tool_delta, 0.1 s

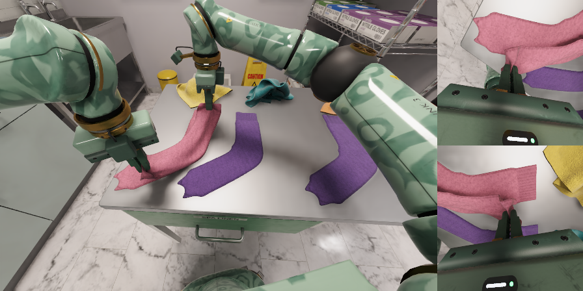R -30 279 405, 0 100 0, 7 0 100, 4. L -171 279 177, 0 100 -1, 90 0 43, 3. Base. Head -12 50. Camera 1204, 0 77 64, 100 0 0

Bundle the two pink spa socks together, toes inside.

R512506520499500501497 L514492520500501501498 B500500500
